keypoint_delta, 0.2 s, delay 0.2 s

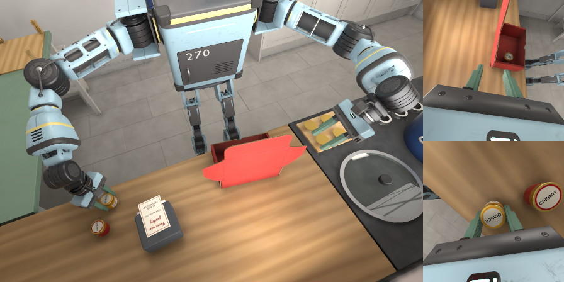R -424 762 268, 21 98 -5, -20 0 -98, 46. L 294 568 375, -68 72 -13, -20 -1 98, 44. Base. Camera 1629, -5 83 56, 100 6 0

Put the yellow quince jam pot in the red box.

R497478513499500490503500509 L500500500 B500500500
